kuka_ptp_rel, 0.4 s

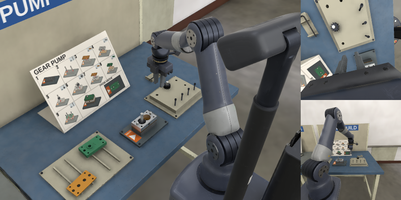R joints 22 39 78 0 63 -111, 518 -182 137, 0 1 -100, -100 2 0, 26. Torso joints 535. Base. Camera -222 700 1081, 49 -55 -67, -74 -68 2

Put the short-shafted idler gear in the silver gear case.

PTP_REL {A1 6.50, A2 8.46, A3 -14.05, A4 -0.03, A5 5.61, A6 -6.48}
